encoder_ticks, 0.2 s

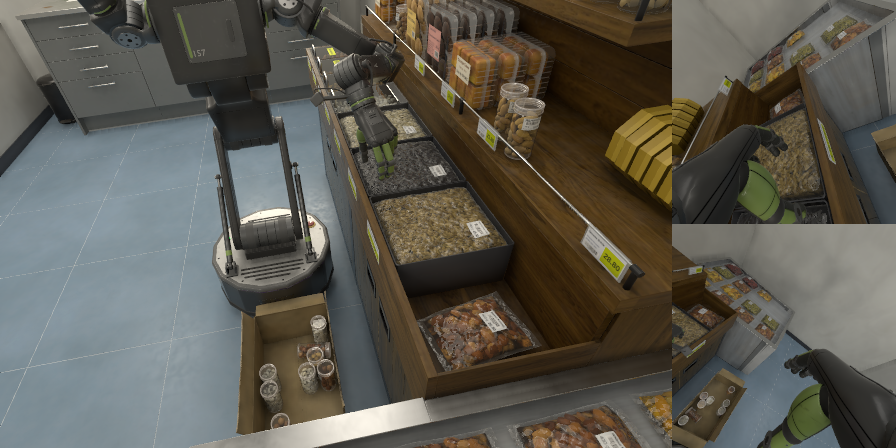R joints 145 15 -87 91 -72 97 -102, 361 15 1314, 0 0 -100, 100 0 0, 96, tips 15 -12 123, 21 106 124, 4 106 125, -13 107 122, -28 104 102. L joints 30 54 -27 112 32 -85 49, 497 352 890, -1 5 -100, -95 -31 -1, 73, tips 15 -3 124, 24 -91 125, 6 -91 125, -10 -41 66, -21 -39 60. Torso joints 410. Camera 1291 162 1419, -75 8 -66, 17 98 -8
3702,2217,1061,3080,1228,3157,882,96,15,-12,123,21,106,124,4,106,125,-13,107,122,-28,104,102,2386,2664,1735,3318,2417,1081,2605,73,15,-3,124,24,-91,125,6,-91,125,-10,-41,66,-21,-39,60,410

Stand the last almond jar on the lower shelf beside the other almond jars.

3702,2217,1061,3080,1228,3157,882,96,15,-12,123,21,106,124,4,106,125,-13,107,122,-28,104,102,2371,2636,1700,3317,2411,1136,2553,73,15,-3,124,24,-90,125,6,-91,125,-10,-41,66,-21,-39,60,410
